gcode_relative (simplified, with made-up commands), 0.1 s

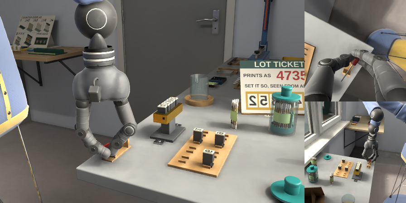R 478 -61 35, 0 0 -100, -99 -12 0, 0, tips 0 -13 174, 15 -2 172, -15 18 178. Camera 669 -582 311, -16 94 -31, 99 16 -2

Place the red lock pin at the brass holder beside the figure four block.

G91 G1 X6.4 Y-1.3 Z12.1 A0.2 B0.2 C0.2 S0.0
